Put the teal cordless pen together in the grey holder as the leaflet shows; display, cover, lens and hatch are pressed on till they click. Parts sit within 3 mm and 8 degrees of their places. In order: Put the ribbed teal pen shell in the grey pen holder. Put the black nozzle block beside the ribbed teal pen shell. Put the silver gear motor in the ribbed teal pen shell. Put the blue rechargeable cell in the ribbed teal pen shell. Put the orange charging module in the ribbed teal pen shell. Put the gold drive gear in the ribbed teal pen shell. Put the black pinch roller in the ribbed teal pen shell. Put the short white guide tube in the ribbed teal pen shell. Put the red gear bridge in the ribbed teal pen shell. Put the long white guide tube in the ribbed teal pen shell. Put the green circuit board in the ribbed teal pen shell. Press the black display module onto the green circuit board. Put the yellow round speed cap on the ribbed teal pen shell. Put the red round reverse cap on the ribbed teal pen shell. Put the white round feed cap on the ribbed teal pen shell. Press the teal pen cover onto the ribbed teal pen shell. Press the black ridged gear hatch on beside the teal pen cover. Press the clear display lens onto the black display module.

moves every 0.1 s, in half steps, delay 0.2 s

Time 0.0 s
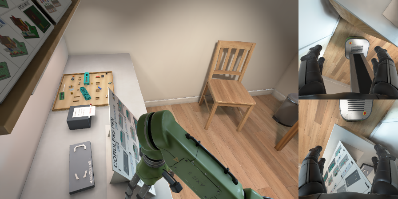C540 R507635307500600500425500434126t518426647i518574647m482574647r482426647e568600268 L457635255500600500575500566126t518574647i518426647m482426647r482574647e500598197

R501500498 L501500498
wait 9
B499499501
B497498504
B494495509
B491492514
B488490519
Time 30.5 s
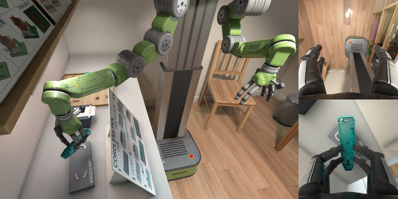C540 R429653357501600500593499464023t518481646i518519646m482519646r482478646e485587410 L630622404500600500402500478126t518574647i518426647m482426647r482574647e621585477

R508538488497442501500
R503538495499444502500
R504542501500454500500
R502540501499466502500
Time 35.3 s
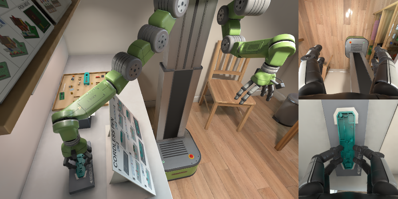C540 R433676349499600500595501531023t519480646i518519646m482519646r482478646e482586402 L630622404500600500402500478126t518574647i518426647m482426647r482574647e621585476

R506498499
hold
hold
hold
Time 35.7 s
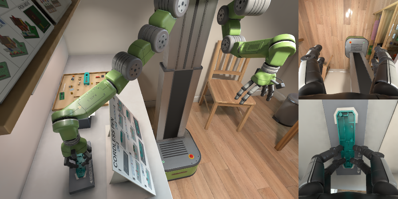C540 R433675349499600500595501531023t519480646i518519646m482512643r482486644e482586402 L630622405500600500402500478126t518574647i518426647m482426647r482574647e621585476

R505500496497500498500
R506502495
R506502495497500498500
hold
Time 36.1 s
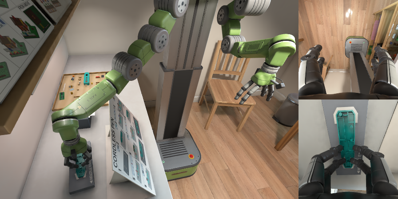C540 R433675348500600499595500531023t519480646i518519646m482512643r482486644e482586402 L630622404500600500402500478126t518574647i518426647m482426647r482574647e621585476

hold
hold
hold
R507498493
R508498488
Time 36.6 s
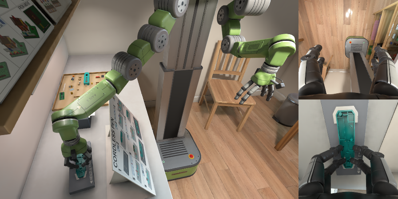C540 R433676348501600498595500531023t519480646i518519646m482512643r482486644e482585402 L630622405500600500402500478126t518574647i518426647m482426647r482574647e621585476

R508498488
hold
hold
hold
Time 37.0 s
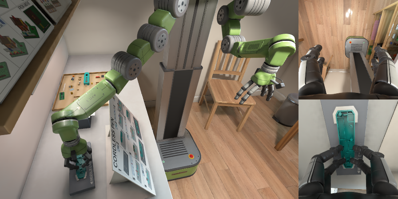C540 R433676347501600498595500531023t519480646i518519646m482512643r482486644e481585401 L630622405500600500402500478126t518574647i518426647m482426647r482574647e621585476

hold
R506496495496500499500
R507496490
R508500491
R507504493i501493498
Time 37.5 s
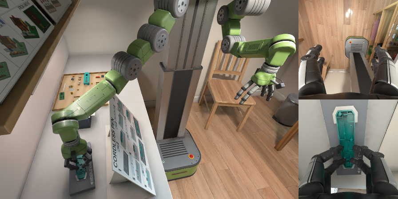C540 R434676347501600497595500531023t519480646i518519646m482512643r482486644e482585402 L630622405500600500402500478126t518574647i518426647m482426647r482574647e621585476

R505508496
R504508498
hold
hold
